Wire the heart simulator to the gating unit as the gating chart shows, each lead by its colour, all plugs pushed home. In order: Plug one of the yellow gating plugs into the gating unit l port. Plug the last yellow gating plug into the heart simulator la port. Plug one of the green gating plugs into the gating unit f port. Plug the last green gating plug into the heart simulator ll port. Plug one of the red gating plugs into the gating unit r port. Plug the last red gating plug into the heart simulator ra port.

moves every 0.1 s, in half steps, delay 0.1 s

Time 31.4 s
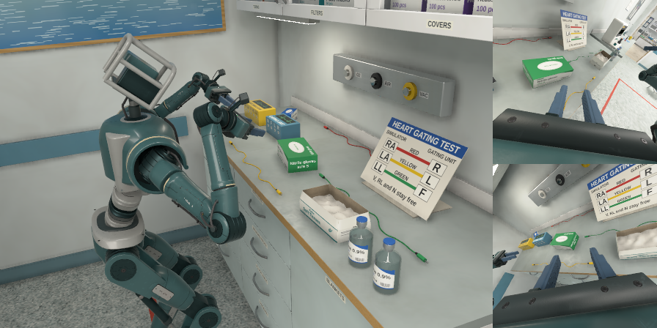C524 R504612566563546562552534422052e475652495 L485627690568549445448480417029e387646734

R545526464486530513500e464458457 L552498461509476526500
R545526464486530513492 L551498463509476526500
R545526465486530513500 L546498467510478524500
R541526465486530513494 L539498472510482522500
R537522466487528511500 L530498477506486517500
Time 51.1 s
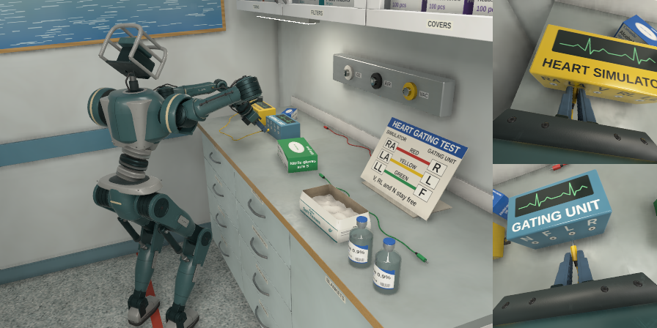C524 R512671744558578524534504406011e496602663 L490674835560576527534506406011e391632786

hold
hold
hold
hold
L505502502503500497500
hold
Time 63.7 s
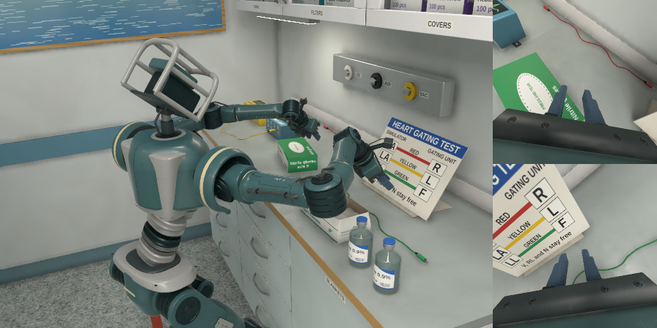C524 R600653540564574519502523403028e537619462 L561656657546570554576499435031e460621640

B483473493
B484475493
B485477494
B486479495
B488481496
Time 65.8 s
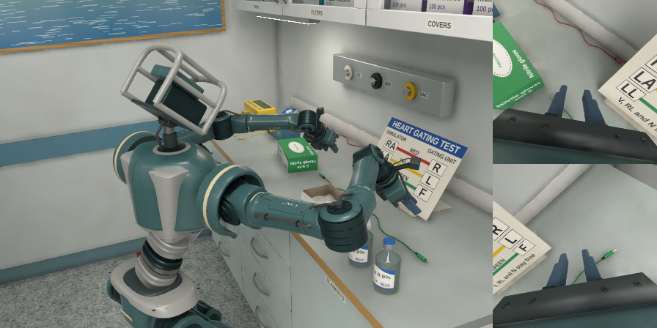C524 R606654507567573510492521402028e540618433 L569656629546570555578498438031e470622613

R516514448487534492500 L480516505496470495500
R515514446486534490500 L478516503496466493500
R515512444486536490500 L476518504496464493500
R513512447487536492500 L475518502496466493500
R509514452490538495500 L477518500496466495500
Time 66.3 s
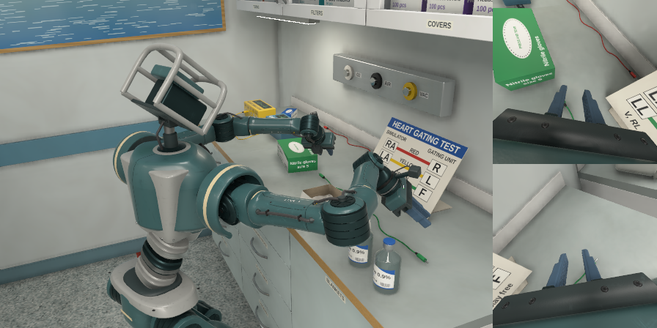C524 R610658492571567478461510409028e542615436 L563661630531570564593490465031e472624611

R504514463490538497500 L477518500496464495500
R497514478494538500500 L477520500496466493500
R491514492498538505500 L479524501496468493500
R484514508503538508500 L488538502497478497500
R481516517506538511500 L497552499499488498500
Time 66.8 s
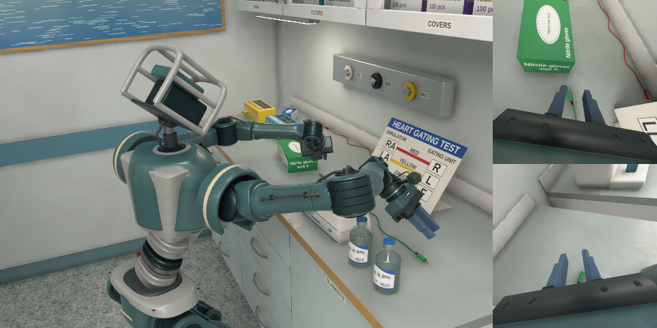C524 R609661487559567454435506424028e547604448 L558666630517571568598484492031e475627607

R477516525506536513500 L502550499499494498500
R476518527508534512500 L502540499500498500500
R480534522508526510500 L502522499
R488550515504516507500
R494554506501508504500
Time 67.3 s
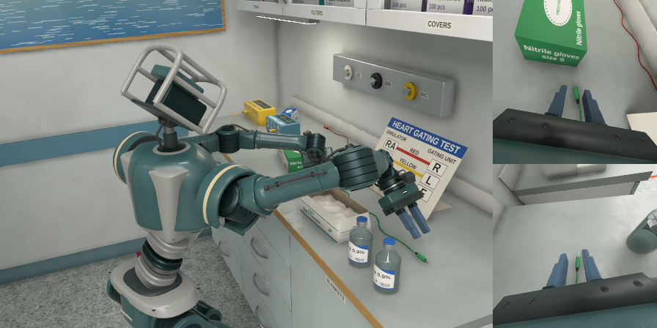C524 R604669493537574444415503447028e553601462 L558676630515572568599484495031e476632605

R496544501
R499526498
hold
hold
hold
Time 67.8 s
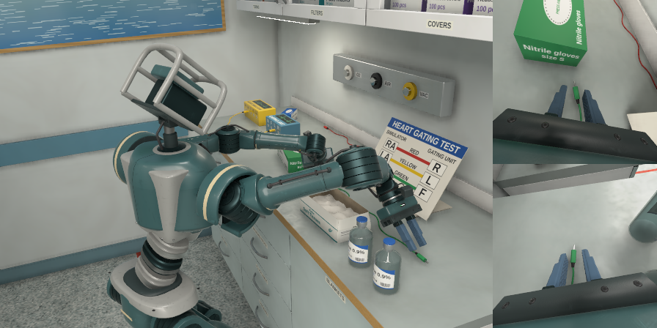C524 R603675494536575444415502448028e554602463 L558676630515572568599484495031e476632605

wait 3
R506512500500506500500 L505512502
R511522501498510501500 L510522505498500501500
R511528502498510501500 L510528505
R505526502498506501500 L508526504
R502524499 L503522501
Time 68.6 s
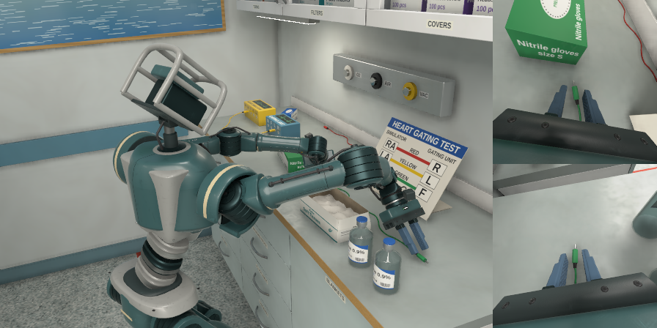C524 R605680494532574441412501453028e556604468 L559680631515572568599484495031e477634602

R502522499 L503518501
R500514500 L501512502
R500508500
hold
R500508500503502501472 L500508500498502501470
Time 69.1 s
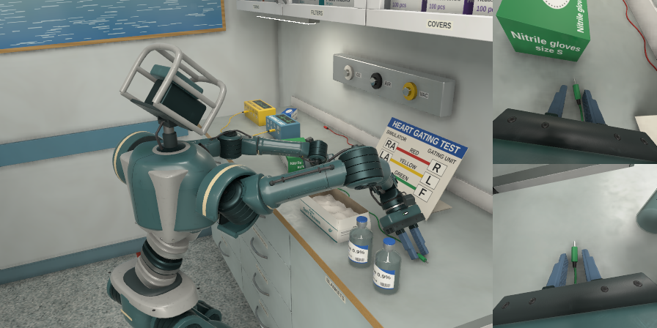C524 R605682494532574441411501454028e557605470 L560682631515572568599484495030e477635601

hold
R503508501502500499500
R504508501
L504504501
hold
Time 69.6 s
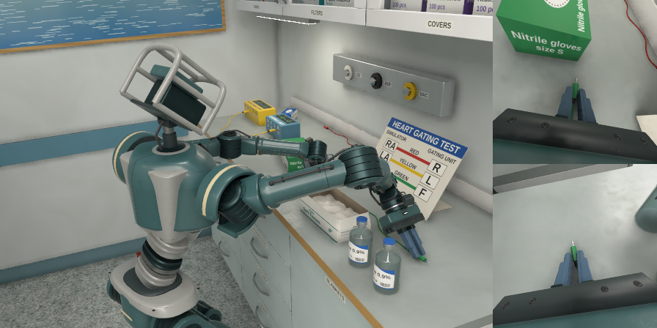C524 R605682494532574440411501454010e557605470 L559683631515572567599484494011e477636602

R504506499 L503500501
R504488499 L500484500
R504464501 L500462500
R501432502502498499500 L496434499
R495414504502494499500e481474470 L497416497500504500500
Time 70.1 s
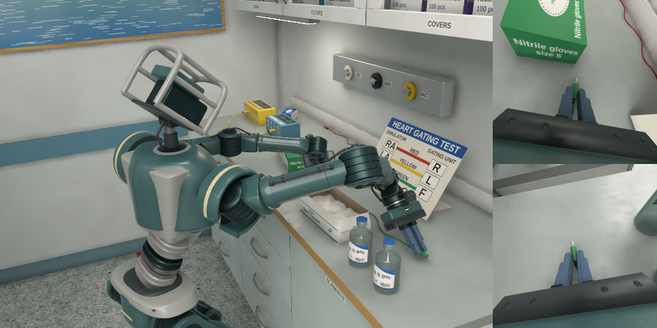C524 R606675494532574442412502453010e555602467 L559676631515573567599484494011e476632603

R491420505502484499500e477480459 L506416487503516501500
R491434510505472496500 L520426478504526505500
R489452510507466496500 L526442472504532505500
R487462511507464496500 L530452471504536505500
R486468513507464496500 L530458471506536504500
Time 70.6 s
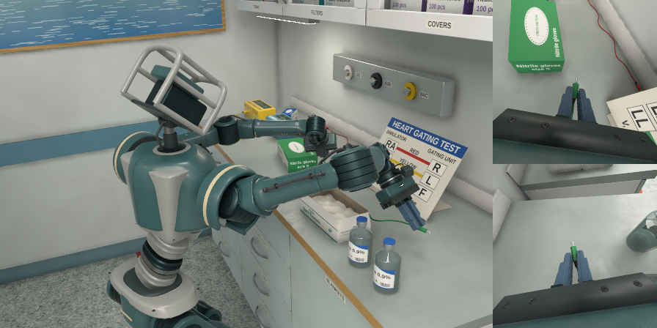C524 R603659496547576455425507434010e549600454 L564658625528571564595488472011e475622605

R486468513507464496500 L530460471506536504500
R486468513507464496500 L529460469504536505500
R486468513507464496500 L528460471504536505500
R484468514507464496500 L527464474504532505500
R484470514507466496500 L523470475503528503500
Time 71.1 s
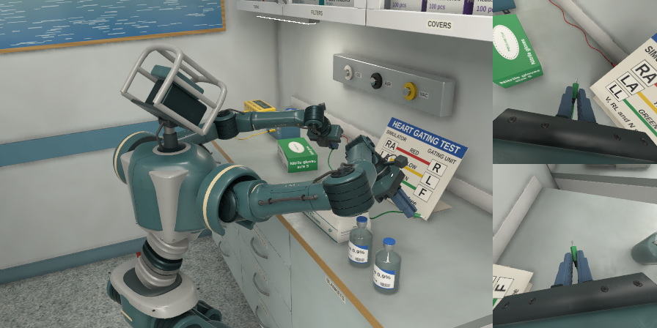C524 R599651500562575478451515414010e543608440 L571648618543571556582494443011e475617604

R486472513506468494500 L519476481503522503500
R487474513506472494500 L513484487501516502500
R489480510505478496500 L506492494500508500500
R494486506504484499500
R498494505 L501500502500500500500
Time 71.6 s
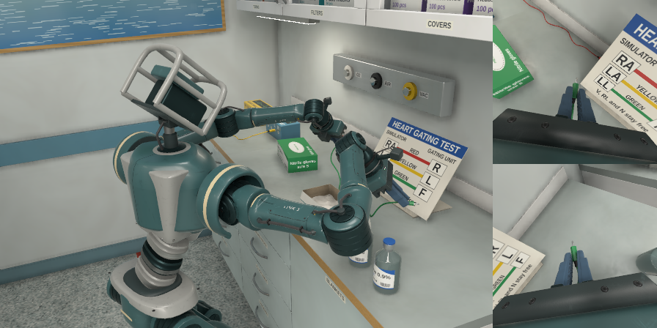C524 R596644503568573497474521406010e542624434 L574644615549571551575496434011e475616603

R499498503500498500500
hold
hold
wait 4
B501502501
B503504501
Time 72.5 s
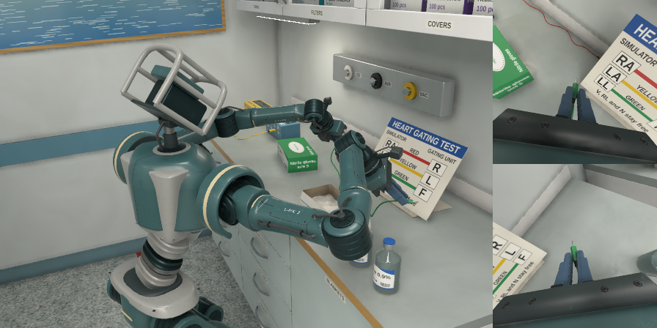C524 R595644503568573497474521406010e542624434 L574644615549571551575496434011e475616603

R500500500 L498500501 B505507502
B506509502
B507511503
B508513503
B509516504
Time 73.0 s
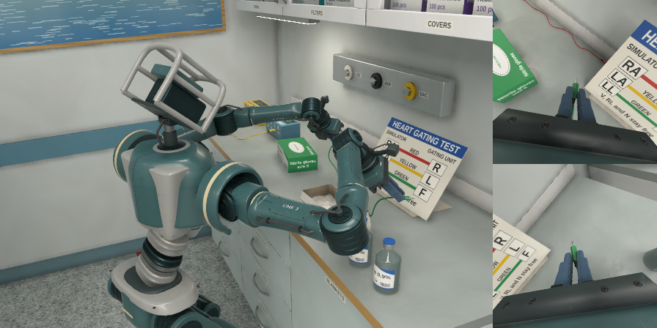C524 R594644511568573498474521406010e542625441 L572644623548571551575496435011e473616610

B511518504
B512520505
B514522505
B515524506
B516525506
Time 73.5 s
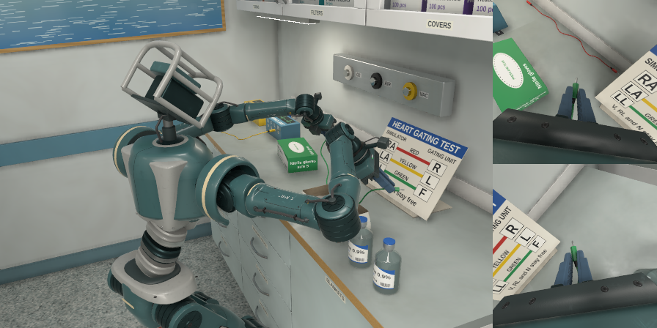C524 R592644525568573499476521405010e541625455 L568644637548571552577496436011e468616623

B517527507
B518529507
B519531508
B520532508
B521534509
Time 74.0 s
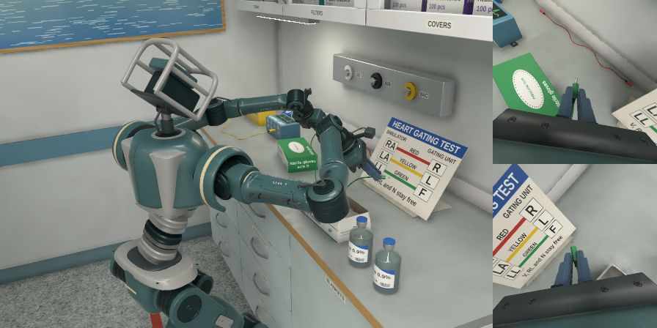C524 R588644547568573501479521405010e538625475 L561644658546571553578496438011e462616641

B522535509
B523537509
B523538509
B524538509
B524539510
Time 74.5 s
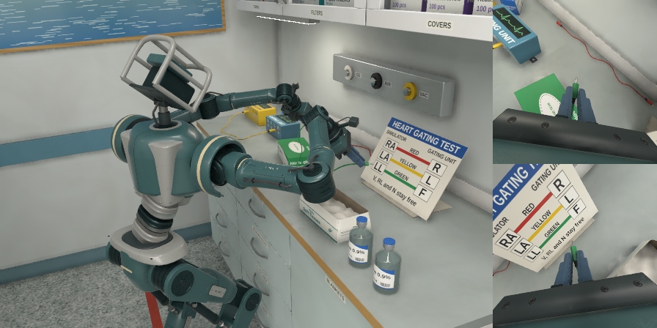C524 R582644574568573503482521404010e535624501 L551644684544571555580496440011e453616664

B525540510
B526541510
B526542510
B526543511
B526543511
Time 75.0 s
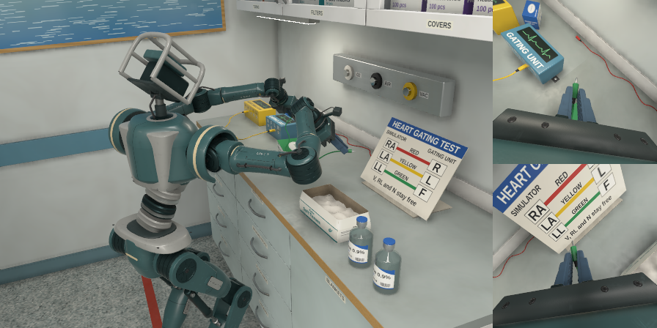C524 R575645604568573506485521403010e530624529 L540644713542571557582496444011e442616689

B527543511
B527542510
B527543510
B526543511
B526542511
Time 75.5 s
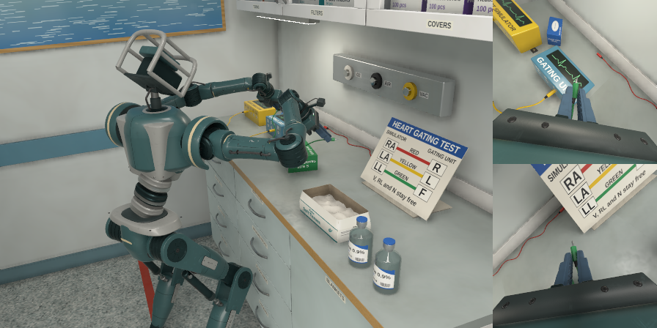C524 R566644635568573508489521403010e524624558 L526644742540571558585496447011e430616715

B526541510
B526541510
B525541510
B524540510
B524539510
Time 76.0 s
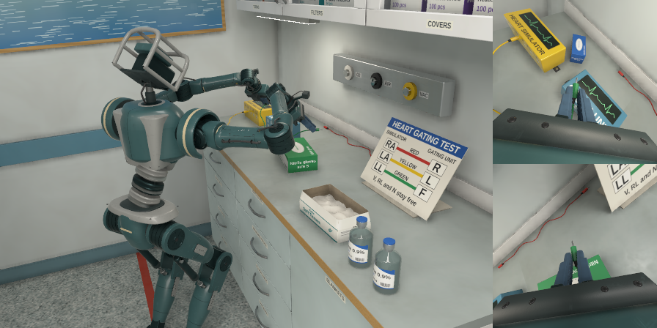C524 R555644667567573511493521402010e517624586 L511644772538571560587496450011e417616739

B524538510
B523537509
B522536509
B521534508
B520533508
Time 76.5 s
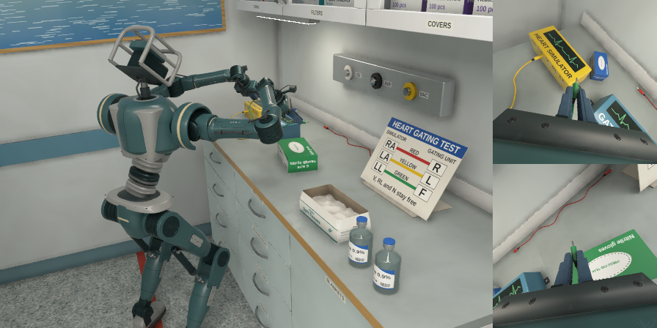C524 R546644690567573513496521402010e510624610 L499644794536571561588496453011e405616760

B519531508
B519530508
B518528507
B516526506
B515524506
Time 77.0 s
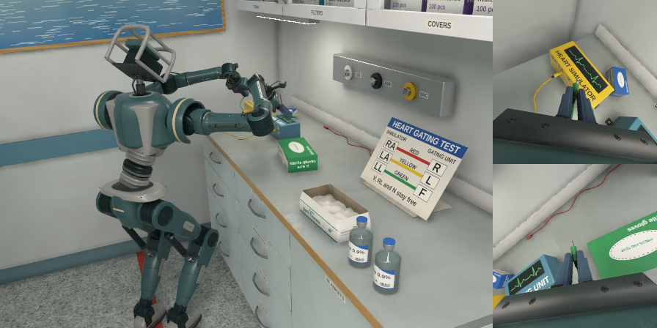C524 R538644710566573515498521402010e504624630 L489644813534571562589496455011e395616776

B514522506
B513520505
B511518504
B510516504
B509514504
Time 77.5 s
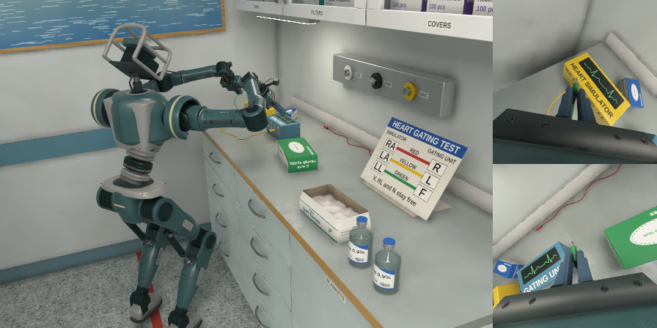C524 R532644724566573516500521402010e500624643 L481644826533571562590496457011e388616787

B508512503
B506510502
B504507502
B503505501
hold
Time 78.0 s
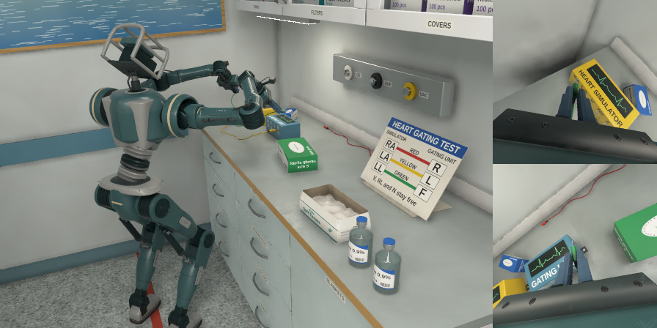C524 R529644730566573516501521402010e498624649 L477644831533571563590496457011e385616792

hold
hold
R487508513497494499500 L505504490500506500500
R472520531495488498500 L509508482498514501500
R456530549493482498500 L514514472498524501500
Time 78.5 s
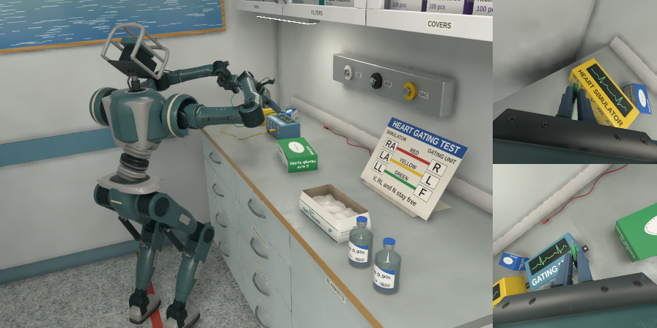C524 R527646733566573518505519402010e497619649 L478645830535571561588496453011e384616793

R442536560493476498500 L518516466498530501500
R430538566493470498500 L522520459498532501500
R424540568494468500500 L520520455496534501500
R434548561496472501500 L518522449496538501500
R452554550496480501500 L516522448497538499500
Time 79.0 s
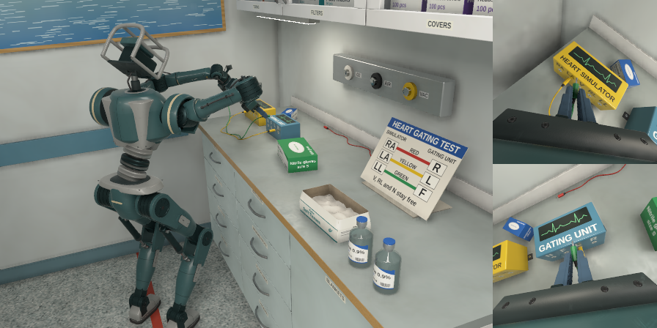C524 R510657749562573528528513405010e496599663 L483650819551573547571495430011e381620797

R478558533498488501500 L515522446497538499500
R496558520500494500500 L511522446497536499500
R507552508 L511522446497536499500
R508540506 L511524446497536499500
R505524502 L512536456498532501500
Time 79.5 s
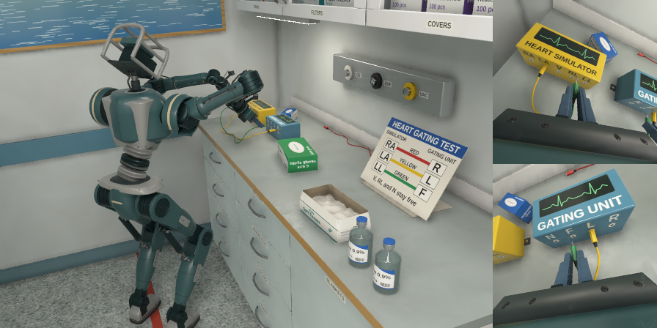C524 R508670754560574531533512406010e498599673 L486655805564573526545493411011e378625801

L516548467498524501500
L518556483498514501500
L517556494
L514548504
L512538504
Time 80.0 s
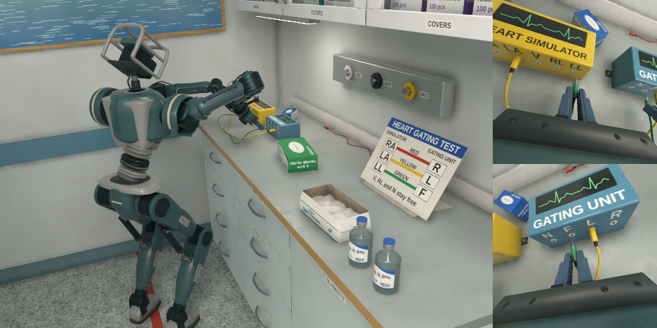C524 R508672754560574531533512406010e498599673 L491670801566573518534492406011e380633800

L505522502
hold
hold
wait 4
L503500501
L506502504500502500500
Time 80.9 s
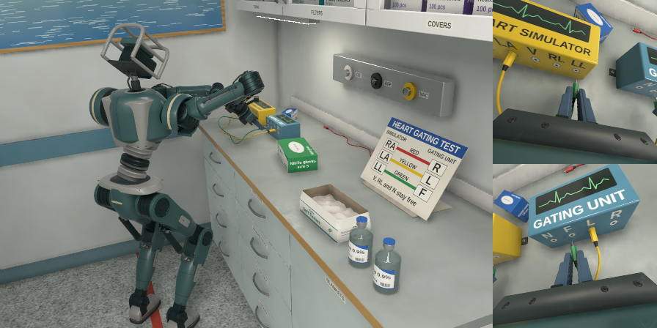C524 R508671754560574531533512406010e498599673 L491671801566573518534493406011e380634799

L508504506
L509504508
L509504508
L508502506
L510502505
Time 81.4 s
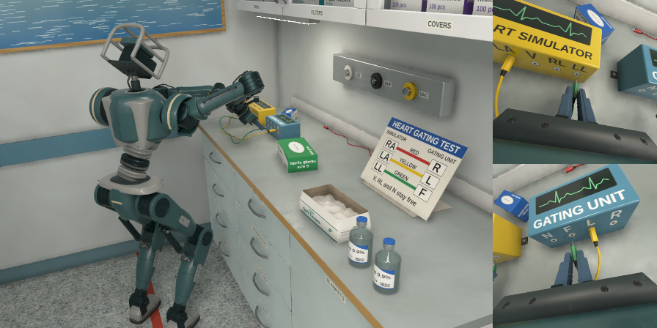C524 R508671754560574531533512406010e498599673 L493672803566573517533492406011e382635797

L510500505
L510500505
L511500502
L511500502
L512500504
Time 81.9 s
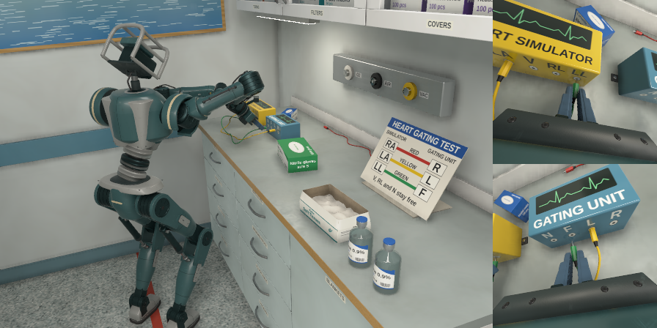C524 R508671754560574531533512406010e498599673 L496673804566573517533492406011e385635795

L512498504
L515498506
L515500506
L519500506
L521498505501500497500
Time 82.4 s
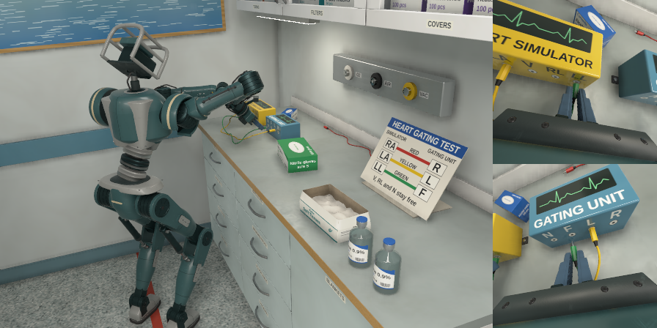C524 R508671754560574531533512406010e498599673 L497673805565574517533492406011e387635792

L523498507
L523498507501502497500
L523498507
L522498507501500497500
L521498505
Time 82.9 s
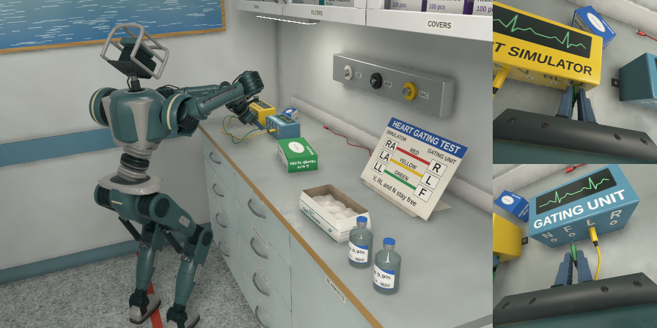C524 R508671754560574531533512406010e498599673 L500673806563576516533493406011e391634787

L523498507501500497500
L503502501500500500500
hold
hold
hold
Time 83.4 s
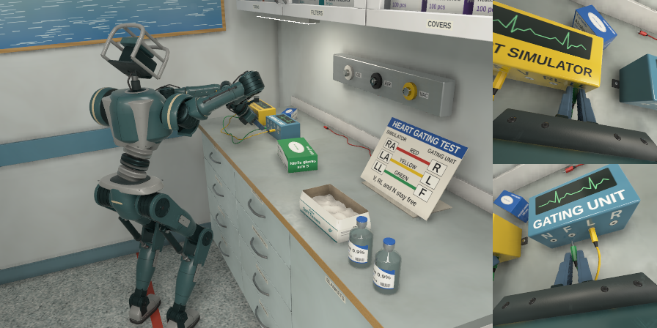C524 R508671754560574531533512406010e498599673 L500673806563576516533493406011e392634787

hold
L502502499
L497502499
hold
hold
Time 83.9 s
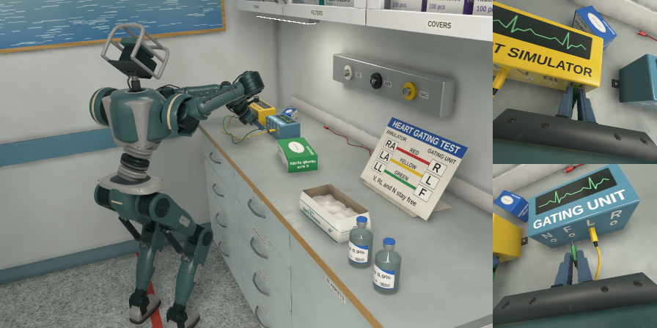C524 R508672754560574531533512406010e498599673 L500673806563576516533493406011e391634788

hold
R503500501 L497502499499500503517
R507502502
R510502503
R510502503
R510502503
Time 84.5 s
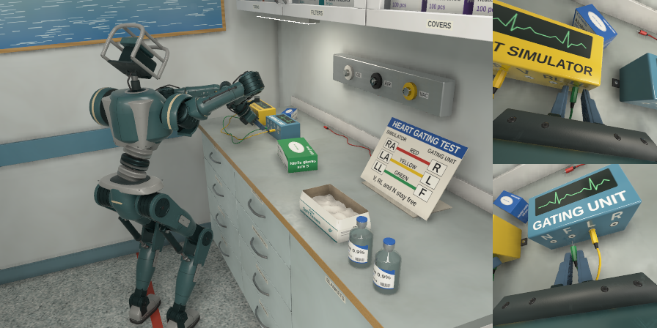C524 R510672755560574531533512406010e498599673 L500673805563576516533492406028e391634787

R511502502 L497500499
R511502502
R510500505
R510500505
R512498504
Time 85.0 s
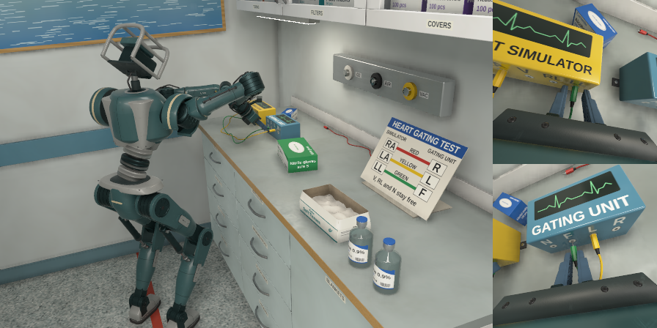C524 R512672755560574530533512406010e499600674 L500673805563576516533493406028e391634788

R512498504500500500500 L498502501
R515498506
R515500506 L500502500
R517500507
R522500507 L500502500
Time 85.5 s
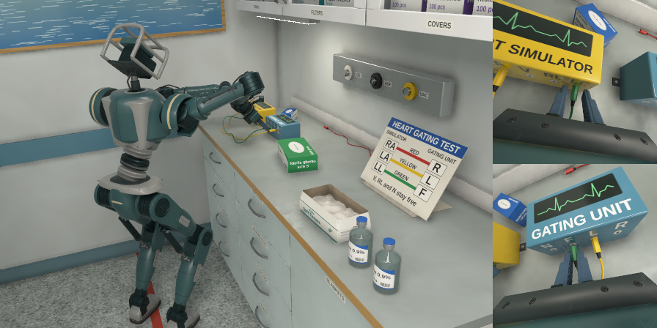C524 R514672756559575530533512406010e499600673 L499673805563576516533493406028e391634788

R524500509501500497500 L500502500
R524500509
R522498509
R527498510501502497500 L500502500
R503502501500500500500 L503504501
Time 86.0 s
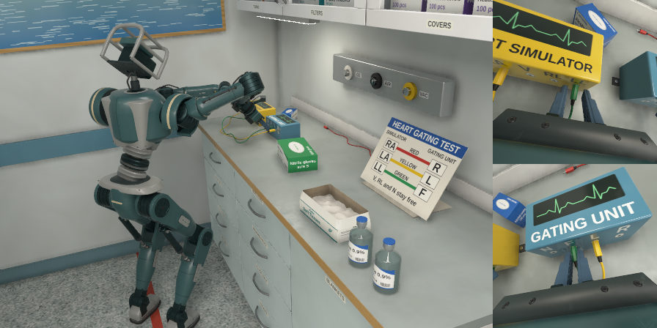C524 R515672756557576530533511406011e499600674 L499673805563576516533492406028e390634789

hold
hold
hold
hold
R500502500
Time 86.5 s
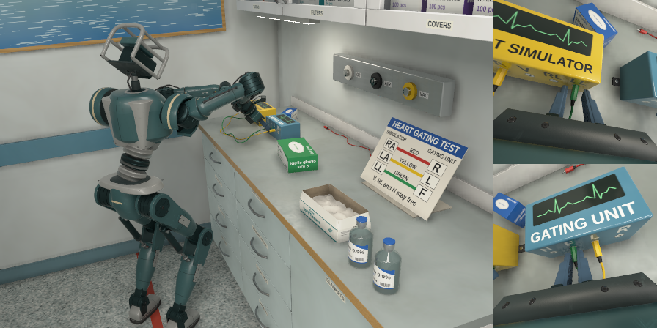C524 R515673756558576530533512406011e499600673 L499673805563576516533493406028e390634788

R497502499
R496502499
hold
hold
R500500500500500500500
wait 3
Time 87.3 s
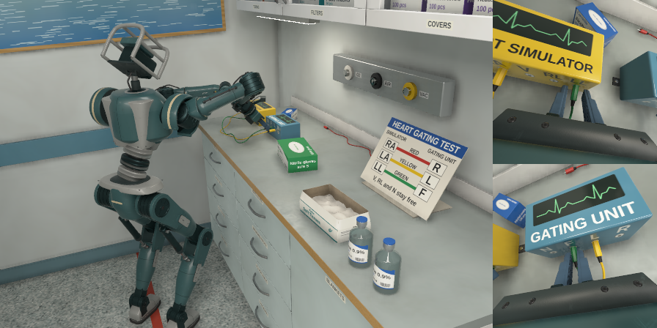C524 R515673756559575530533512406011e499600673 L499673805562576516533493406028e390634789

R500500500500500500517
hold
hold
hold
R497494499 L497492499
